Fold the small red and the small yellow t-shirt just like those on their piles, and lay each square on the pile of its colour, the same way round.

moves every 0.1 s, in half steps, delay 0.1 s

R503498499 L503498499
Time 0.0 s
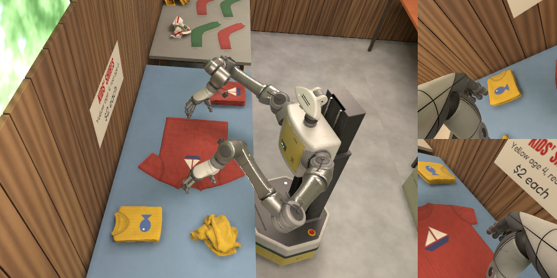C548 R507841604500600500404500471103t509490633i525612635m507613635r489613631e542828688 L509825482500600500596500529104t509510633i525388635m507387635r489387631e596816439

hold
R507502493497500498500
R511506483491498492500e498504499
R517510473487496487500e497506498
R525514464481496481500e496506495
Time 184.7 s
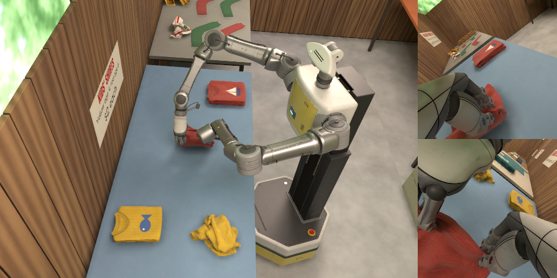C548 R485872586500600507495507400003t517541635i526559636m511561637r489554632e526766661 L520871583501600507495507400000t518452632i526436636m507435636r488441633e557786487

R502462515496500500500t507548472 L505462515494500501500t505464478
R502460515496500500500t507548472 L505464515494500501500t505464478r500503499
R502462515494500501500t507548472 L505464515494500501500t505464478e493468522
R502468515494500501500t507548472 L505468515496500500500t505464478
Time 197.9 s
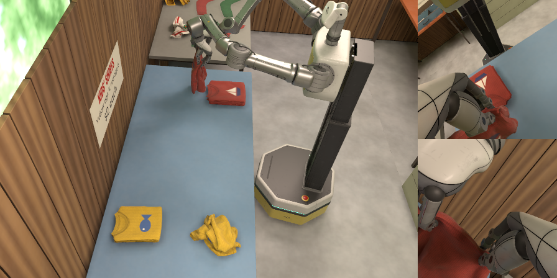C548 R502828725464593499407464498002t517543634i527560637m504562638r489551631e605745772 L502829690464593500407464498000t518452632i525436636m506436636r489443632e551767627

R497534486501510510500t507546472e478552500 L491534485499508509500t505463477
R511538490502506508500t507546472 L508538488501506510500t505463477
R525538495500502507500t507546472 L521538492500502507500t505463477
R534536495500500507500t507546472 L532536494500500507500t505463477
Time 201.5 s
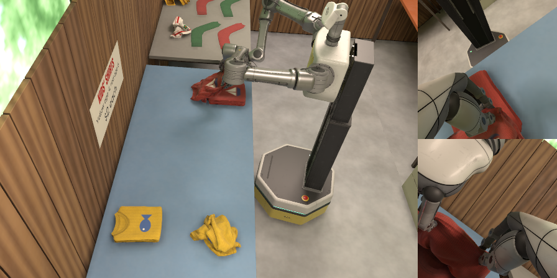C548 R543863722445584501416445502002t517543634i527560637m503562638r489551631e614785789 L542863687445584501416445502000t518452632i525437636m506436636r489443632e548778609

R537526498501500506500t507546472e520552510 L538524496500500504500t505463477
R536526499500500504500t507546472e521546511 L538526496501500506500t505463477
R537526498500500504500t507546472e516540505 L537526498501500506500t505463477
R537524498501500506500t507546472e511534502 L538524496500500504500t505463477
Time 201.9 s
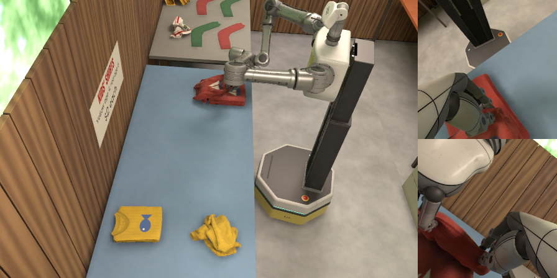C548 R550868722443582501418443502001t517543634i527561637m503562638r489551631e617793791 L549868687442582501418442502000t518452632i525437636m506437636r489443632e548780610

R535524497501500506500t507546472e509532501 L538524496500502504500t505463477
R535524497500500504500t507546472e510534499 L537524495501502506500t505463477
R537524498500500504500t507546472e511534498 L538524496501500506500t505463477
R537524498501500506500t507546473e521540504 L538524496501500506500t505463477
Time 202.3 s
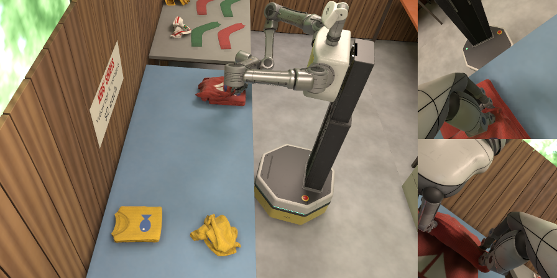C548 R558874722439579501421439502001t517543634i527561637m503562638r489551631e620802791 L557874687439579502421439502000t518452632i525437636m506437636r489443632e548786613

R533522497501500506500t507546473e531546508 L533520497t505463477
R530518498500500504500t507545473e527538506 L528516497501500503500t505463477
R523512498t507545473 L522514495500500504500t505463477
R515508498501500503500t507545473 L517510496t505463477
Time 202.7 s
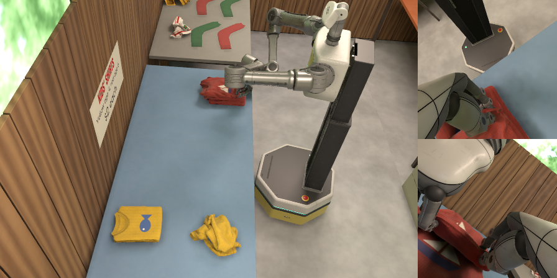C548 R564878721437577502423436502001t517544634i527561637m503562638r489551631e625809792 L563878687437577502423437502000t518452632i525437636m506437636r489443632e549789615

R508504498t507545473 Lt505463477
Rt507545473 L504500498t505463477
Rt507545473 Lt505463477
Rt507545473 Lt505463477
Rt507545473 Lt505463477
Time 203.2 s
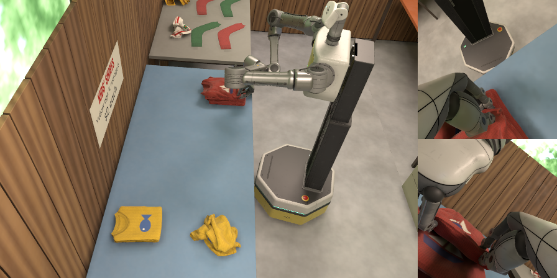C548 R566880721436577502423436502001t517544634i527561637m503562638r489551631e626811792 L565880686436577502423436502000t518452632i525437636m506437636r489443632e549790616

Rt507545473 Lt505463477
Rt507545473 Lt505463477
Rt507545473 Lt505463477
Rt507545473 Lt505463477
Rt507545473 Lt505463477
Rt507545473 Lt505463477
Rt507545473 Lt505463477
Rt507545473 Lt505463477
R504500498t507545473 L505498496t505463477
R509502496t507545473 L510500495t505463477
R515502495501500503500t507545473 L513504494501500503500t505463477
R518504495t507545473 L516504494t505463477
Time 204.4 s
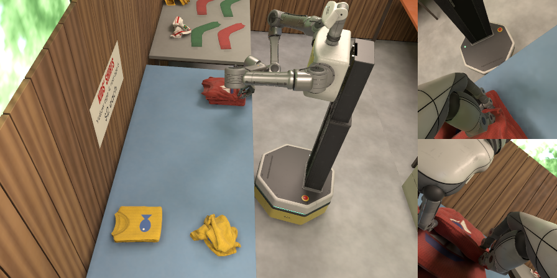C548 R568880721435576502424435502001t517544634i527561637m503562638r489551631e627812792 L567880686435576502424435502000t518452632i525437636m506437636r489443632e549791616

R518504495501500503500t507545473 L518504495501500503500t505463477
R518504495t507545473 L518504495501500503500t505463477
R517504496499500502500t507545473 L518504495501500503500t505463477
R517504496499500502500t507545473e499506497 L517506492t505463477
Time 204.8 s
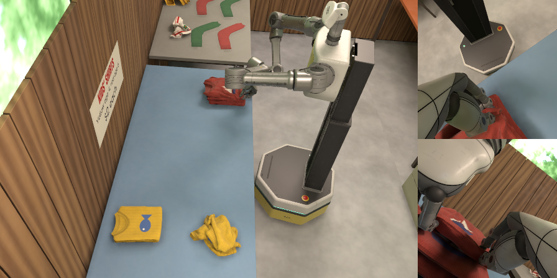C548 R571881720434575502425434502001t517544634i527561637m503562638r489551631e628814792 L570881686434575502425434502000t518452632i525437636m506437636r489443632e549792617

R515504495501500503500t507545473 L514506493499500502500t505463477
R508502495t507545473 Lt505463477
Rt507545473 L505502496t505462477
Rt507545473 Lt505462477
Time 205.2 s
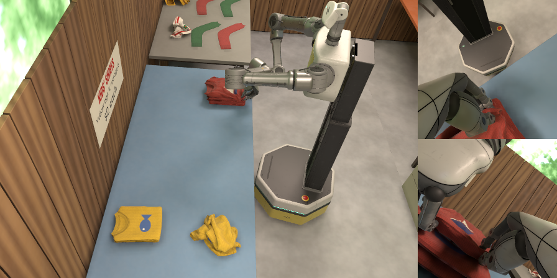C548 R573882720433574501426433502001t517544634i527561637m503562638r489551631e628816792 L572882685433574502426433502000t518453632i525437636m506437636r489443632e550793618

Rt507545473 Lt505462477
Rt507545473 Lt505462477m499516493
Rt507545473 Lt505462477
Rt507545473 Lt505462477
Rt507545473 L501500498t505462476r500502499
Rt507545473 Lt505462476
Rt507545473 Lt505462476
Rt507545473 Lt505462476
Rt507545473 Lt505462476
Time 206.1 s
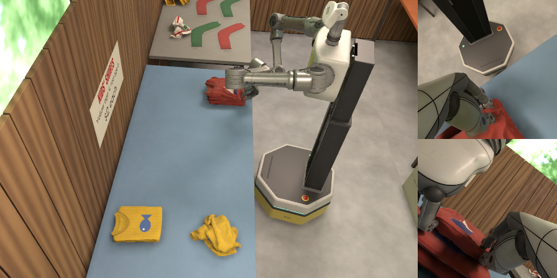C548 R573882720433574501426433502001t517544634i527561637m503562638r489551631e628816792 L572882685433574502426433502000t518453632i525437636m505437636r489444632e550793618

Rt507545473 Lt505462476
Rt507545473 Lt505462476
R503498499t505536480i493475488m502484491r500504500 L501498498t503470483i496523489m500511494r500499500
R503494499t501513493i497493495m503497495r500513501 L502496497t500492496i498508496m501501497r500491500
R501492498t498491500i499511500m502508498r500517500 L502494497t497513501i500494499m501493499r500485500
R501492498t498485500i498510498m501509497r500512500 L502492497t497518502i502492500m501491500
R504492498t497483501i498510499m501509499r500510499 L504492498t497519502i501490500m501492500r500491499
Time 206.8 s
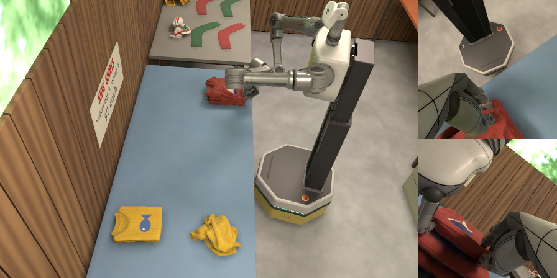C548 R573881720433574502426433502005t517543633i527564636m506565636r489562632e628815792 L572881685433574502426433502004t518456632i524436635m506435635r489436632e550793618

R507492497t498489501i498504499m501505500r500506500 L506492499t498511501i501494500r500497500
R507494497t499497501i499501500m500501501 L508494498t500502500i500499500m500496500r500499500
R507496497i500499500 L508496498m499500500
R511496498t500502500m500499500 L511496498m500501500
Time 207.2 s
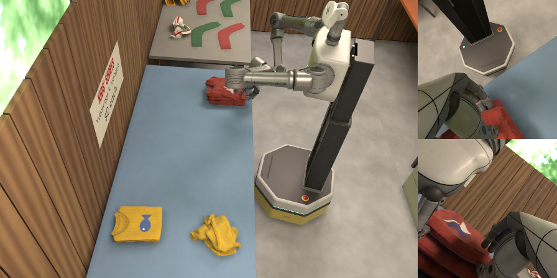C548 R574880720433574502426433502029t515528634i524573635m507573635r489572631e629815793 L573880685433574502426433502029t515473634i525427635m507427635r489428632e550792618

R515496498 L514496497m500502500
R521496497 L521494497
R527492496 L525492497
R529486495501500498500e529510511 L530486498
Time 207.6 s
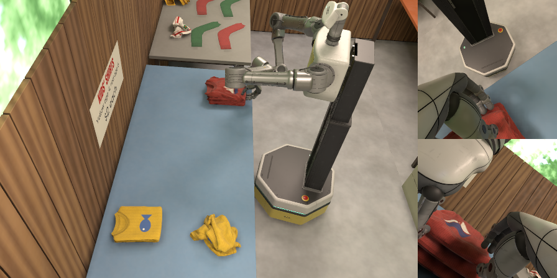C548 R578879720433574502426433502026t515529635i525572635m507572635r489572631e631816794 L577879685433574502426433502026t515471634i525428636m507428635r489428632e550793620

R531480496500500496500e534506514 L531480496499500497500
R522478500e517490514 L522480495502498494500
R506482502500498496500 L509480494501496491500
R494478506500494493500 L498476492500492488500
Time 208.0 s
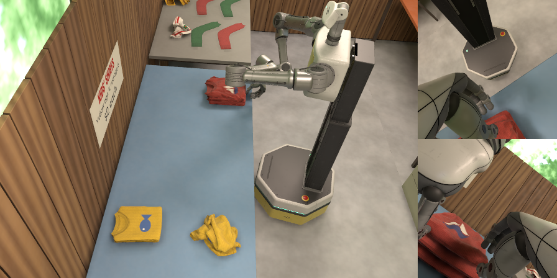C548 R583875720435576502424435502026t515529635i525572635m507572635r489572631e636815796 L582875684435576501424435501026t515471634i525428636m507428635r489428632e550791619

R492472509499492490500 L495470492500490486500
R489464514500492488500 L496462491500488481500
R482456517501490487500e504416524 L494452487501486479500
R477450518502488482500 L492446483502484478500
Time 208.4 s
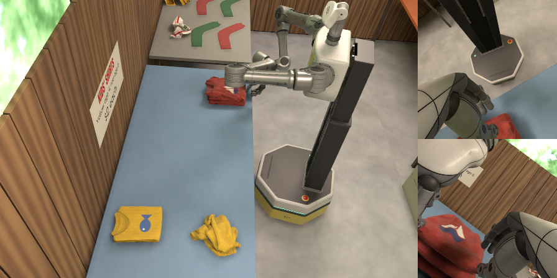C548 R581869723441581498419441497026t515529634i525572635m507572635r489572631e637800801 L582868682446584497416445495026t515471634i525428636m507428635r489428632e548785612

R471448519500486481500 L487446480502486478500
R467450522502486482500 L482446479502488478500
R464452522502486482500e520404510 L477448480503488481500e499486471
R461454520502486482500 L471452479502488482500
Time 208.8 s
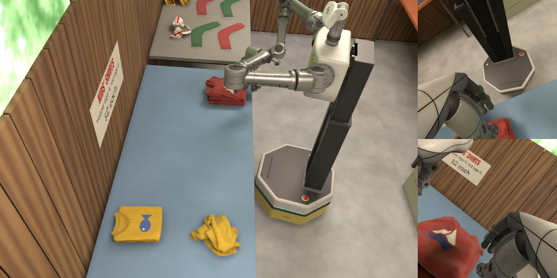C548 R575860727452588494413452489026t515529634i525572635m507572635r489572631e641784805 L580858679459591494410459486026t515471634i525428636m507428635r489428632e547780603

R458456518504488483500 L467454477505490482500
R456458517504488486500 L463456476504492483500e505468458
R453460518504488486500 L460458477502492485500
R452464519504488486500e488442485 L459460479503492488500
